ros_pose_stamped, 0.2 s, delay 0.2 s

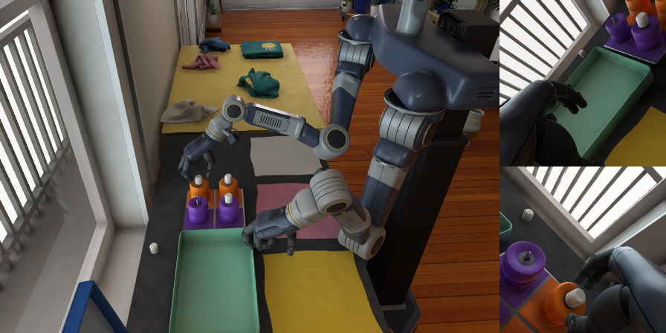R 583 11 111, 3 3 -100, 97 24 3, 40, tips 15 19 124, 24 74 125, 6 74 125, -10 41 65, -22 40 58. L 398 339 153, 0 0 -100, -94 35 0, 75, tips 14 -2 124, 24 -91 126, 6 -92 125, -10 -40 66, -21 -39 60. Base. Camera 484 958 848, -5 -80 -60, -100 6 0
right_pose: {position: {x: 0.5832, y: 0.0111, z: 0.1110}, orientation: {x: 0.615, y: 0.788, z: 0.020, w: 0.002}}
right_gripper: {position: 0.0401}
right_thumb: {thumb_x: 0.0147, thumb_y: 0.0191, thumb_z: 0.1243}
right_index: {index_x: 0.0238, index_y: 0.0743, index_z: 0.1250}
right_middle: {middle_x: 0.0058, middle_y: 0.0742, middle_z: 0.1254}
right_ring: {ring_x: -0.0102, ring_y: 0.0406, ring_z: 0.0654}
right_little: {little_x: -0.0219, little_y: 0.0396, little_z: 0.0581}
left_pose: {position: {x: 0.3978, y: 0.3395, z: 0.1530}, orientation: {x: -0.572, y: 0.820, z: -0.002, w: 0.001}}
left_gripper: {position: 0.0745}
left_thumb: {thumb_x: 0.0144, thumb_y: -0.0019, thumb_z: 0.1242}
left_index: {index_x: 0.0238, index_y: -0.0913, index_z: 0.1255}
left_middle: {middle_x: 0.0063, middle_y: -0.0915, middle_z: 0.1254}
left_ring: {ring_x: -0.0098, ring_y: -0.0401, ring_z: 0.0662}
left_little: {little_x: -0.0214, little_y: -0.0388, little_z: 0.0596}
base: {forward: 0.0000, left: 0.0000, turn_left: 0.000}

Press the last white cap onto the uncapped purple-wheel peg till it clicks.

right_pose: {position: {x: 0.5839, y: 0.0111, z: 0.1257}, orientation: {x: 0.615, y: 0.788, z: 0.017, w: 0.001}}
right_thumb: {thumb_x: 0.0149, thumb_y: 0.0189, thumb_z: 0.1242}
right_middle: {middle_x: 0.0058, middle_y: 0.0749, middle_z: 0.1255}
right_ring: {ring_x: -0.0102, ring_y: 0.0408, ring_z: 0.0659}
right_little: {little_x: -0.0211, little_y: 0.0391, little_z: 0.0593}
left_pose: {position: {x: 0.4157, y: 0.3315, z: 0.1520}, orientation: {x: -0.574, y: 0.819, z: -0.002, w: 0.001}}
left_gripper: {position: 0.0480}
left_thumb: {thumb_x: 0.0152, thumb_y: -0.0169, thumb_z: 0.1243}
left_index: {index_x: 0.0238, index_y: -0.0777, index_z: 0.1255}
left_middle: {middle_x: 0.0063, middle_y: -0.0769, middle_z: 0.1255}
left_ring: {ring_x: -0.0099, ring_y: -0.0401, ring_z: 0.0659}
left_little: {little_x: -0.0210, little_y: -0.0393, little_z: 0.0592}
base: {forward: -0.0001, left: 0.0000, turn_left: 0.000}
